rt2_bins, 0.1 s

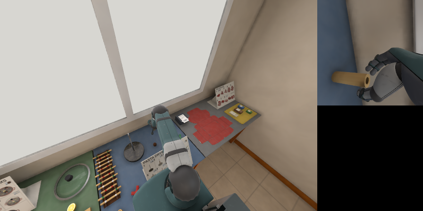R 690 -170 101, 22 -52 -83, 92 39 0, 44, tips 15 17 124, 24 76 125, 7 76 125. Base. Camera 14 134 1054, 65 -35 -67, -48 -88 0

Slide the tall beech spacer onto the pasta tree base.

0 128 128 127 128 128 128 137 128 128 128 128 128 128 128 128 128 128 128 128
